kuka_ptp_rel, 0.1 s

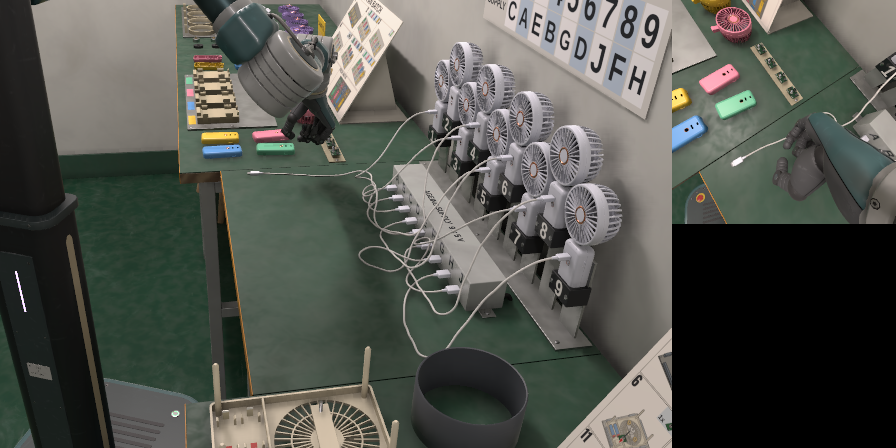R joints -25 47 7 107 48 -65 51, 344 -338 889, -19 48 -86, 74 -51 -45, 5, tips 17 32 107, 18 62 108, 6 44 75, -10 40 66, -21 39 59. Torso joints 877. Base. Camera -937 -695 1470, 85 17 -51, 22 -97 4

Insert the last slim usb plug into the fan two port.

PTP_REL {A1 1.25, A2 1.11, A3 -3.09, A4 -0.24, A5 1.08, A6 2.27, A7 -7.43}
GRIP(5.7)
